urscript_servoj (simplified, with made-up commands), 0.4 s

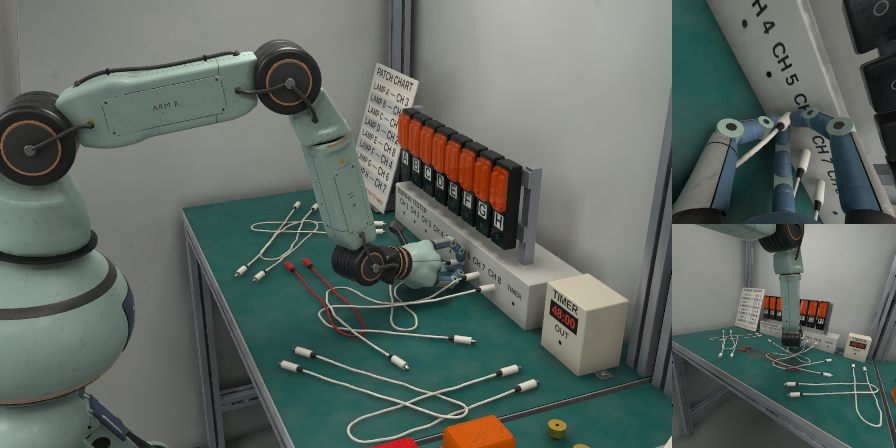R joints 8 67 93 -25 -60 68, 685 -14 32, 92 23 -32, 37 -81 46, 4, tips 0 -11 144, 15 7 144, -3 0 143. Torso joints 280. Base. Camera 23 -1136 681, 32 86 -40, 94 -35 -2
servoj([0.1399, 1.1628, 1.6211, -0.4342, -1.0399, 1.1791])
rq_move(248)
set_thumb([0.000, -0.011, 0.144])
set_index([0.015, 0.007, 0.144])
set_middle([-0.003, 0.000, 0.143])
set_torso([0.280])
set_base([0.000, 0.000, 0.0000])

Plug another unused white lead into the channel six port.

servoj([0.1376, 1.1547, 1.6431, -0.4318, -1.0450, 1.1733])
rq_move(224)
set_thumb([0.000, 0.008, 0.132])
set_index([-0.014, -0.008, 0.124])
set_middle([0.023, -0.013, 0.120])
set_base([0.000, 0.000, 0.0001])
